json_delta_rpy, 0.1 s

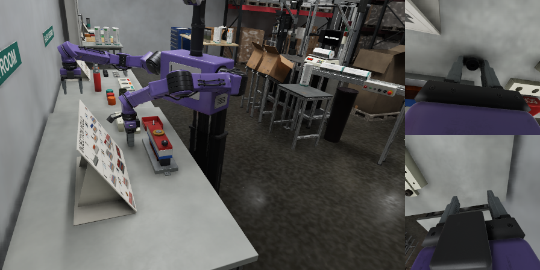R 399 -541 179, 0 0 -100, 86 -51 0, 66. L 356 -133 16, -1 0 -100, -51 -86 0, 42. Base. Camera 1070 808 635, -73 -52 -44, -61 79 8

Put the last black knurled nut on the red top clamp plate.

{"left": {"grip": 0.02}}
